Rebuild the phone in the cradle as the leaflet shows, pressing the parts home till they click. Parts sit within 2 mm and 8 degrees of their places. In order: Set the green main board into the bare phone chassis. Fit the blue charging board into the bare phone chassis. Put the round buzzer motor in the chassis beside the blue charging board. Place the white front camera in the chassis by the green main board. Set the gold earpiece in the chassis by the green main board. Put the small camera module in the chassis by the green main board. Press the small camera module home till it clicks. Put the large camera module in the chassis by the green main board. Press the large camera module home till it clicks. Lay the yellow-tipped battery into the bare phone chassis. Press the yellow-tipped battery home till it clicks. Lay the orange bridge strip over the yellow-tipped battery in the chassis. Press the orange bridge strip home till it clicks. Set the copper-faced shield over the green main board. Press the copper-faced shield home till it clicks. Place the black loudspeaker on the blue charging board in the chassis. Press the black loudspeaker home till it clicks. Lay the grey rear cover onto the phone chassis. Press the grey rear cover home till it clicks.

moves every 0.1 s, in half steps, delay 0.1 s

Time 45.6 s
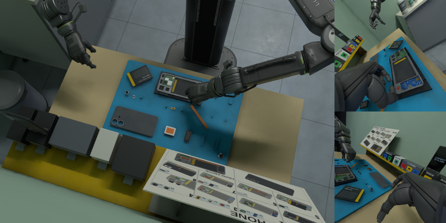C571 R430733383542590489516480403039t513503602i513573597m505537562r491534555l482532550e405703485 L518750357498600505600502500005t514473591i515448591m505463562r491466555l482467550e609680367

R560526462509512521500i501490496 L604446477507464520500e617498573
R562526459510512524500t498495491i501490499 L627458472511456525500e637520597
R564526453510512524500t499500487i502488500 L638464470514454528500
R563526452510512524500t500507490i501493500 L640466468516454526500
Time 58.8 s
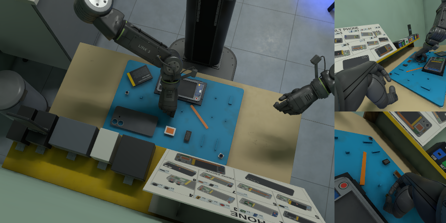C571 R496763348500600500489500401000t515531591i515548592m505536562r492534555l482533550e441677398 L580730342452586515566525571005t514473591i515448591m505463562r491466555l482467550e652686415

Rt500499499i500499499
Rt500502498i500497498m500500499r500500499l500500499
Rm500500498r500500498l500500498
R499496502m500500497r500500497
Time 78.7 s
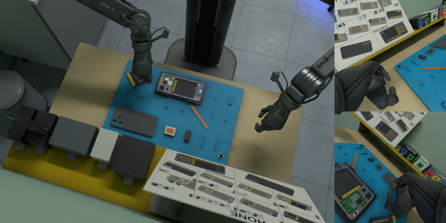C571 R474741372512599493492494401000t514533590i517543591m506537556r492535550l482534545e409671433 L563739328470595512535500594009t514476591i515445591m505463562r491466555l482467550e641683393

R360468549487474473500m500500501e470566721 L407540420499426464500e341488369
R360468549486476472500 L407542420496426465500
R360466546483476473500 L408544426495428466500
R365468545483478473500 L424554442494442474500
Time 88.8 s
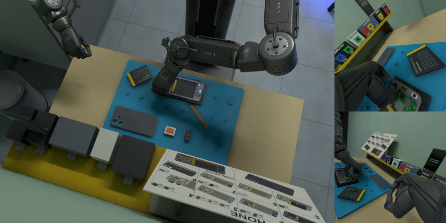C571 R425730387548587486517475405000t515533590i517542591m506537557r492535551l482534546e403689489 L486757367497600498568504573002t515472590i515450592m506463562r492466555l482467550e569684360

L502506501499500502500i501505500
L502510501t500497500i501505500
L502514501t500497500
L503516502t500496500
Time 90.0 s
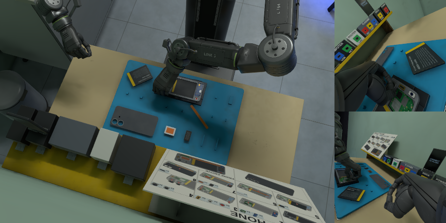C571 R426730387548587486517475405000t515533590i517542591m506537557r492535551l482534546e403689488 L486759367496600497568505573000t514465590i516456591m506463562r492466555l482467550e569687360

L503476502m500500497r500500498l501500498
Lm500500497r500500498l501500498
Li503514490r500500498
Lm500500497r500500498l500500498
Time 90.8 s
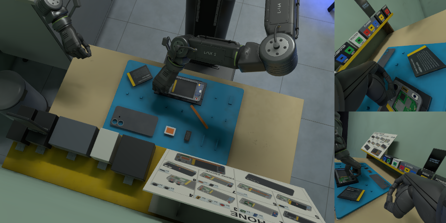C571 R425730387548587486517475405000t515533590i517542591m506537557r492535551l482534546e403689489 L486756367496600497568505573000t515465590i516458591m506463555r492466550l482467545e570685360

R552518493503494517500t499465515i496539514m499500505r500498503l500500502e494492481 L514452498t500499499i500501500m500500498r500499498l500499498
R577530489504488528500t499461510i497544508l500500503 L535438493502500504500i500500499m500499499l500499499
R598540485506486536500t499469502r500499503 L565436483503502510500t500500499m500500501r500499500l500499500
R615546482507484542500t499484497 L596448474505502514500t500499499i500501499m500500503r500499501l500499502
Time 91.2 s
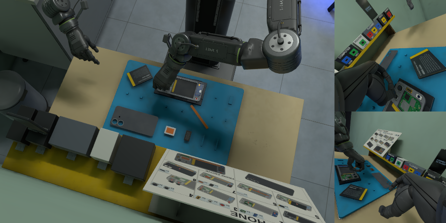C571 R432733386541590488522478405039t514505605i513576606m505537561r492533553l482534548e403688486 L487750367496600497568505573000t515466590i516457591m506463553r492465548l482467543e572680360

R625548482505482544500t499494498i500503499 L620464468505504516500r500500502e659486517
R627550482507480542500t499499500l501499501 L632474465507502518500m500500503l500500502e671490533
R619552483508482540500e494478362 L634478466509504519500
R609556483507484538500e504486352 L634478466509504519500
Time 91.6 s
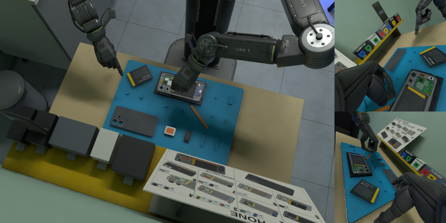C571 R450742384519598495535488407061t513490603i513589604m505537562r492533555l482533549e400683472 L504742362487599500568509573000t514466590i516457591m506463556r492465550l482466545e597677362

R584554487506488529500 L634478466507504518500
R555550493503492520500 L634476466507502518500
R528540498 L634480466507502518500r500500501e636510612
R509524501 L632478465507502518500e625528621
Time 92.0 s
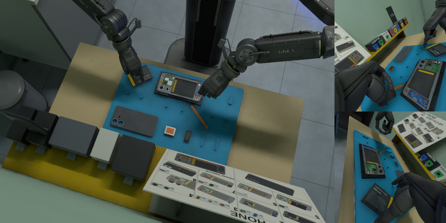C571 R465751381501600500544500410061t512490603i513589604m505537562r492533555l482533550e401682450 L526739356477597504568513572000t514466590i516457591m506463557r492465550l482466546e625676376

L632478465507504518500e605538624
L633478463507502518500t500498499
L633478463506504519500
L632478462506504519500i500502499
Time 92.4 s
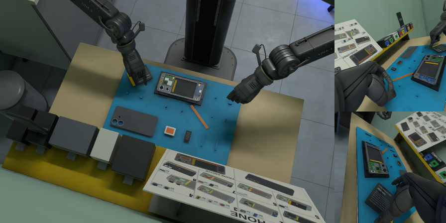C571 R466754382500600500545500410061t512490603i513589604m505537562r492533555l482533550e402683448 L548735351467594509568517571000t514466590i516457591m506463557r492465551l482466546e644681397

L626478466506504519500
L620478468506504519500t501498500e524524565
L602480475505504516500i501503500e515520548
L579484481503504512500e509516529
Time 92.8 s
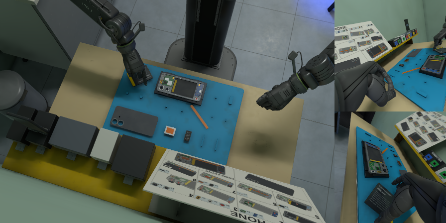C571 R466754381500600500544500410061t512490603i513589604m505537562r492533555l482533550e402683448 L569732345457589512567522571000t514466590i516457591m506463557r492465551l482466546e651686412

L550488489501502508500i500503499
Lt500497499
hold
L500500503t500498499
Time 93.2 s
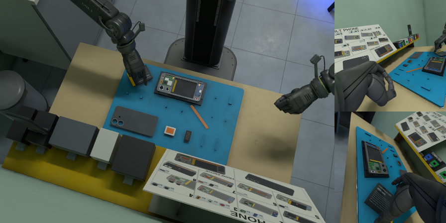C571 R466754381500600500544500410061t512490603i513589604m505537562r492533555l482533550e402684448 L580730342451586514566525571000t515466590i516457592m506463557r492465551l482466546e652688416

Li501502499
hold
hold
hold
hold
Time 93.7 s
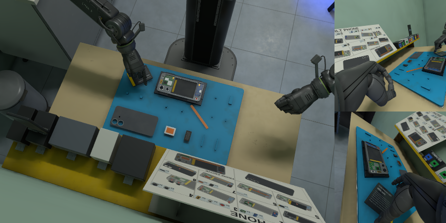C571 R466754381500600500544500410061t512490603i513589604m505537562r492533555l482533550e402684448 L580730342452586514566525571000t514466590i517457592m506463557r492465551l482466546e652688416

R498500503 L496498502
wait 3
R499498502
hold
hold
Ri501500500m500500504r500500501
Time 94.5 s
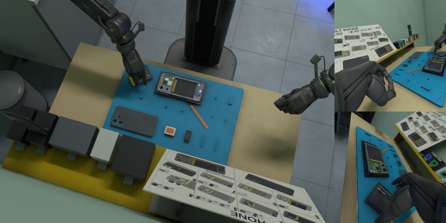C571 R466754381500600500544500410061t512490603i513589604m505537562r492533555l482533550e402684449 L580730342452586514566525571000t514466590i517457592m506463557r492465551l482466546e652688416

Ri502500500m500501518r500499512l500499503
Ri504500500m499519535r498509533l500501522
Ri504500500m498546538r496537545l497520539 Li500501499
Rm499546526r496557534l493549534
Rm500536509r498545516l494554516
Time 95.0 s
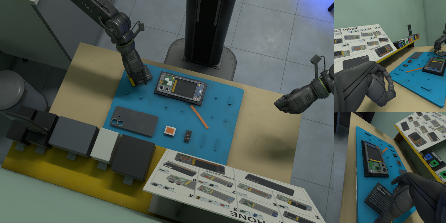C571 R466754381500600500544500410068t512490603i516589604m503552596r490540587l483533571e402684449 L580730342452586514566525571000t514466590i517457592m506463557r492465551l482466546e652688416

Rm500517500r502526501l496535500
Rr502510499l500514495
Rl500505497
Rl500504498
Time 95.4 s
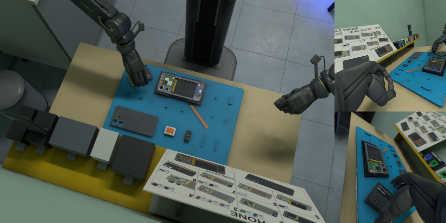C571 R466754381500600500544500410081t512489603i517589604m503588605r489587603l476584588e402684449 L580730342452586514566525571000t514466590i517457592m506463557r492465551l482466546e652688416

Rl500501500 Li500502499
hold
Rl501500500
Rl500501499
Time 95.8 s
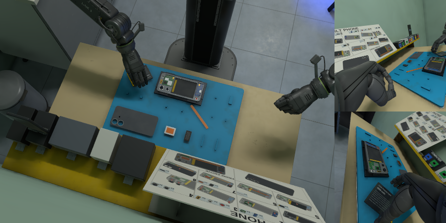C571 R466754381500600500544500410081t512489603i517589604m503589605r490590603l476587586e402684449 L580730342452586514566525571000t514466590i517457592m506463557r492465551l482466546e652688416

hold
hold
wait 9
R499510502t500508501i500493501m500496500r500496500l500497502
R499522502m500494500r500495500
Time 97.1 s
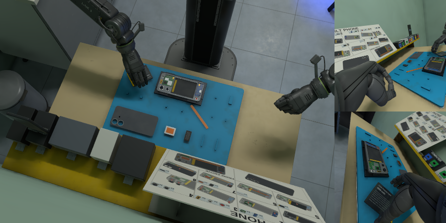C571 R466754381500600500544500410081t512490603i517589604m503589605r490590603l477585587e402684449 L580730342452586514566525571000t514466590i516457592m506463557r492465551l482466546e652688416

R499528502t500506501i500494501
R499526502t500504501i500497501m500499501r500495499
R499518502t500501500i500499500m500497500
Rt501500500m500498500
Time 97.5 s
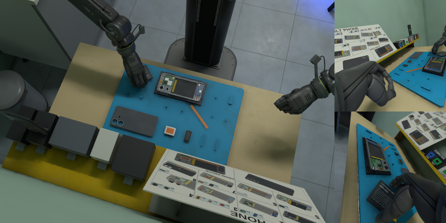C571 R465758381500600500544500410073t512498605i517581605m503584605r490583602l477582589e402685448 L580730342452586514566525571000t514466590i516457592m506463557r492465551l482466546e652688416

R500502503t500499500
Rt500499500
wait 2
Rt500504500i500493500m500495500r500494500l500497501
hold
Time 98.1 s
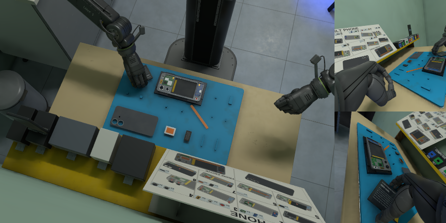C571 R465759381500600500544500410072t513497605i517581605m503582605r490582602l477582589e402686447 L580730342452586514566525571000t514466590i516457592m506463557r492465551l482466546e652688416

Rt500504500i500494500m500495500r500494500l500498501
Rt500504500i500494500m500495500r500494500l500496502
Rt500504500i500494500m500495500r500494500l500491502
Rt500499500i500499500m500495500r500494500l500495502
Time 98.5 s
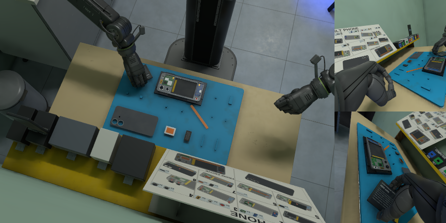C571 R465759381500600500544500410060t513501605i517574605m503575605r490574602l477578591e402686447 L580730342452586514566525571000t514466590i516457592m506463557r492465551l482466546e652688416

Rm500495500r500500501l500496500 Lt501498499
Rm500495500l500496500
Ri500499500m501500500r499500500
Rt500506501i500496501m501500500
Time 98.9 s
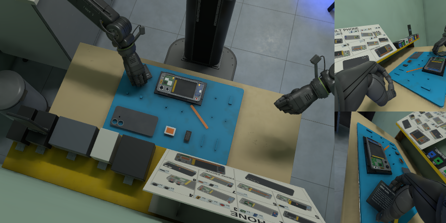C571 R465759381500600500544500410061t513499604i517573605m503571605r490573602l477569592e402686447 L580730342452586514566525571000t515466590i516457592m506463557r492465551l482466546e652688416

Rt500512501i500494501m500499500r500499500
Rt500514501i500493500m499497500r500498500
R499496502m499496499
R499488502t500512500e500486497
R499474502e499484502
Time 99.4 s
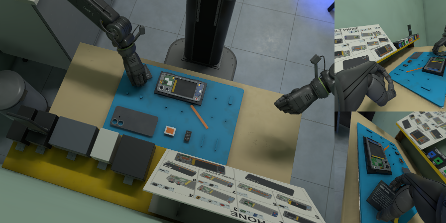C571 R465759381500600500544500410058t513501605i517571606m503572605r489572602l477569592e402686447 L580730342452586514566525571000t515466590i516457592m506463557r492465551l482466546e652688416

R502458501500502500500e498474506
R524454495500512503500i500493500
R557460482503528510500
R592472468502546514500
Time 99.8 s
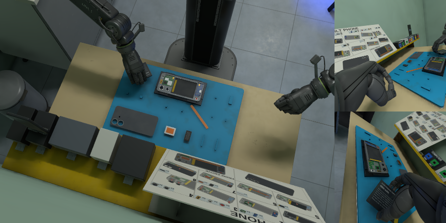C571 R466754381499600500543500410058t513501605i517571605m503572605r489572602l477569592e402683448 L580730342452586514566525571000t515466590i516457592m506463557r492465551l482466546e652688416

R618484457501558518500e590506313
R631492452499566519500e632492292
R639496453496568519500e678456290
R633496456496564519500e715414318
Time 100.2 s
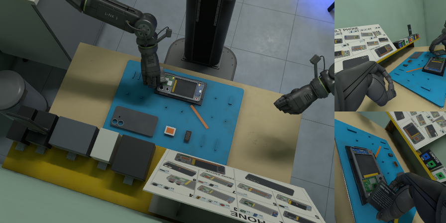C571 R482751375491599504515505401058t513501605i517571605m503572605r489572602l477569592e414683421 L580730342452586514566525571000t515466590i516457592m506463557r492465551l482466546e652688416

R620496461493558520500e730396361
R594500470493546517500e705410412
R564508480493534512500e651444452
R537512490e594476477
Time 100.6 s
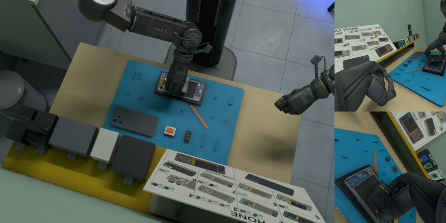C571 R503751368481598506480502402058t513501605i517571606m503572605r489572602l477569592e449669396 L580730342452586514566525571000t515466590i516457592m506463557r492465551l482466546e652688416

R515512496499508502500e551486491
R504508501
hold
hold
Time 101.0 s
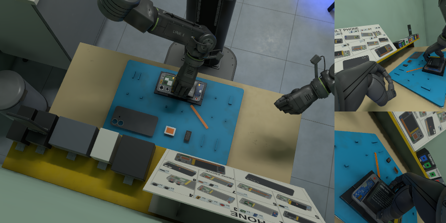C571 R507753367479598507472500404058t513501605i517571606m503572605r489572602l477569592e462665393 L580730342452586514566525571000t515466590i516457592m506463557r492465551l482466546e652688416

hold
hold
R499498502
hold
hold
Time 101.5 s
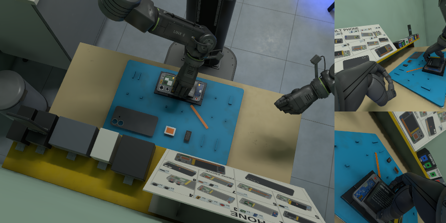C571 R508753367479598507472500404058t513501605i517571606m503572605r489572602l477569592e462665393 L580730342452586514566525571000t515466590i516457592m506463557r492465551l482466546e652688416

R498506503499500502500e511498498
R498512503499498502500e517498497
R499514502e512504497
R499510502e502514497
Re497514498
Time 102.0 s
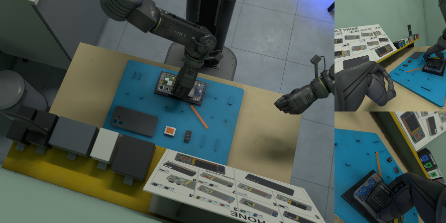C571 R508754366478597506473500404058t513501605i517571606m503572605r489572602l477569592e464665393 L580730342452586514566525571000t515466590i516457592m506463557r492465551l482466546e652688416

R499502502
hold
Rt498512500m501497500
hold
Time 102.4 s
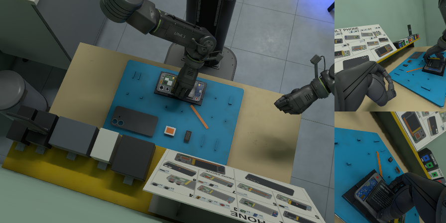C571 R508755366478597506473500404058t513501605i517571605m503572605r489572602l477569592e463666392 L580730342452586514566525571000t515466590i516457592m506463557r492465551l482466546e652688416

hold
Rt500506501i500497500m500498500r500499500
Rt501500500i500501500m499500500r500499500
Rt501499500m499501500r500501500l500501500
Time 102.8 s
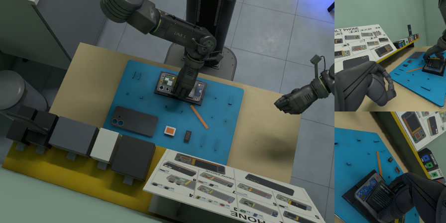C571 R508755366478597506473500404058t512501605i517571605m504572605r489572602l477569592e463666392 L580730342452586514566525571000t515466590i516457592m506463557r492465551l482466546e652688416

Rt501499500i500502500m500502500r500502500l500502500
Rt500498500i500502500m500503500r500503500l500503500
Rt500497500i500503500m500503500r500504500l501501500
Rt500494500i500510500m500510500r500511500l500508498
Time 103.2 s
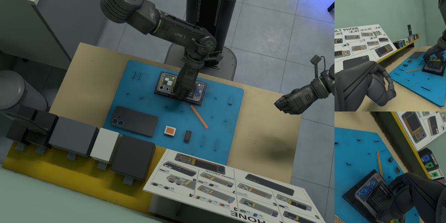C571 R508755366478597506473500404062t513499605i517573605m503574605r489574602l477571592e463666392 L580730342452586514566525571000t515466590i516457592m506463557r492465551l482466546e652688416

Rt500496500l500510497
Rt500499500
hold
R498492503l500503499
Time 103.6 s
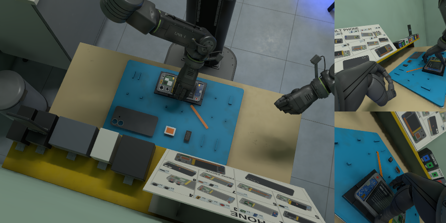C571 R508755366478597506473500404076t513494605i517583606m503583605r489584602l477580590e463666392 L580730342452586514566525571000t515466590i516457592m506463557r492465551l482466546e652688416

R498482503l500503499e505482504
R498478503e506476505
Rr501500500
hold
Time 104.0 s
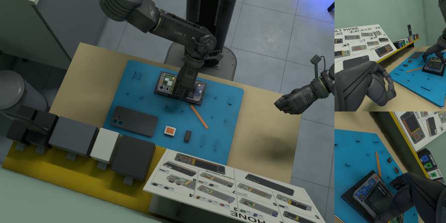C571 R508753366478597506473500404076t513495605i517583606m503583605r489584602l477584588e463664393 L580730342452586514566525571000t515466590i516457592m506463557r492465551l482466546e652688416

R500498503
hold
hold
R498500503500500497500t500505500i500495500m500494500r500495500l500496502e499494502
R496500505499500492500t500511500i500490500m500489500r500489500l500491504e496490505
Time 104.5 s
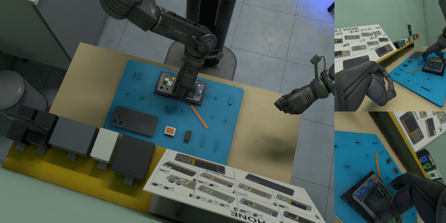C571 R508753366478597506473500404075t513495605i517583606m503583605r490584602l477584588e464663393 L580730342452586514566525571000t515466590i516457592m506463557r492465551l482466546e652688416

R495502506497500488500t500511500i500489500m500488500r500488500l500490503
R495502506495500484500t500510500i500490500m500488500r500488500l500489502
R494504505495500484500t499504500i500497500m500495500r500495500l500495500
R494506505496500482500t499504500i500496500m500495500r500495500l500496500
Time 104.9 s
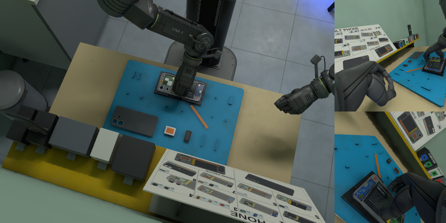C571 R508753367485599504473500404050t513507605i517570606m503570605r490571602l477571592e462662394 L580730342452586514566525571000t515466590i516457592m506463557r492465551l482466546e652688416

R494506505495500484500t500503500i501497500m500498500
R494504508495500484500
R495504506496500485500t500499500i500500499
R496504505497500488500t500507499i500496499m500498499
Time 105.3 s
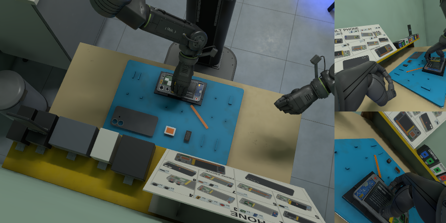C571 R507754367495600501473500404044t513510605i518567606m503567605r490567602l477569592e457663395 L580730342452586514566525571000t515466590i516457592m506463557r492465551l482466546e652688416

R496508505497500490500t500502500i500499500m501500500
R498512503t500506499i500497500m500498500
R498516503t500499500i500501500m500501500e505508496
R499516502i500501500e509508494 Lt500498499
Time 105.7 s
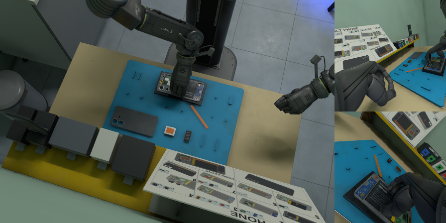C571 R507756368500600500473500404040t512513604i518565605m503566605r490567602l477569592e453665395 L580730342452586514566525571000t515466590i516457592m506463557r492465551l482466546e652688416

R499520502t500498500
R499524502i500502501m500501501 L499500502
R498524503
R498522503
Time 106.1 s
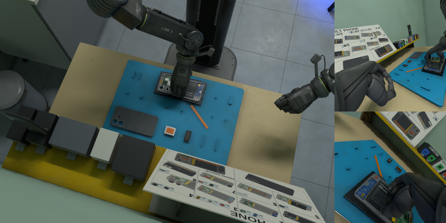C571 R507756368500600500473500404040t512513604i517565605m503566605r490567602l477569592e454665395 L580730342452586514566525571000t514466590i516457592m506463557r492465551l482466546e652688415

R498512503t501497501
R496500502
R496488502
R498480503t501496501i500503500
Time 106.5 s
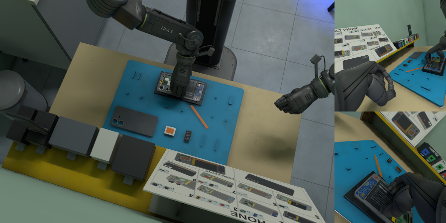C571 R507756368500600500473500404040t512513604i518565605m503566605r490567602l477569592e454665395 L580730342452586514566525571000t514466590i516457592m506463557r492465551l482466546e652688415

R498480503t500499500
R499484504t500501500i500500499
Ri500499500
hold
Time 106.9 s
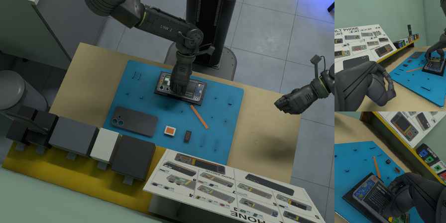C571 R507753368500600500473500404044t513511605i518568605m503567605r490567602l477569592e453663396 L580730342452586514566525571000t514466590i516457592m506463557r492465551l482466546e652688416

R499500502
hold
hold
R496480505 L480504503498502496500
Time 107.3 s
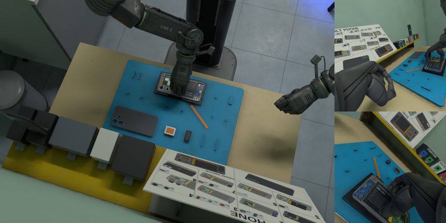C571 R507753368500600500473500404043t513511605i517567605m503567605r490567602l477569592e453663396 L580730342452586514566525571000t514466590i516457592m506463557r492465551l482466546e652688416

R488460506498498499500e483468517 L460510503496504492500t500501499i500499499m500500501r500500501l500500501
R457446511498494493500e443456540 L429522503492506484500t500505500i499493500m500500504r500500502l501501502
R421446519497488488500e399456567 L406530500491506479500t500508500i499490500m499500505l500501503
R389454530494482481500e344484602 L384536502487508473500l500501503
